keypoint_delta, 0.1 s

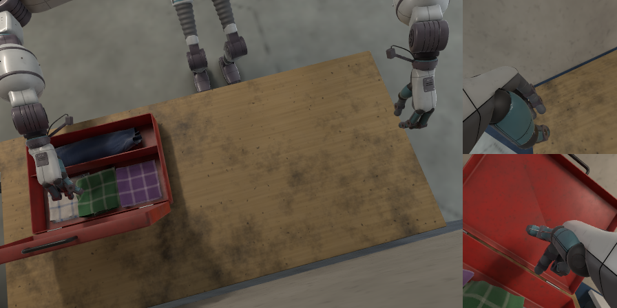R -556 1065 206, 11 89 -45, 23 -46 -86, 0, tips 79 106 107, 24 69 156, 9 55 93. L 503 1027 432, -9 98 -17, -30 14 94, 22, tips 22 -37 153, 30 -80 154, 6 -79 154. Base. Camera 2020, -3 96 29, 100 4 0

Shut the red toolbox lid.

R512461514498497493497496493t459451493i496497498m500499501 L500500500501500495499501504t500501500i500500500m500500499 B500500500
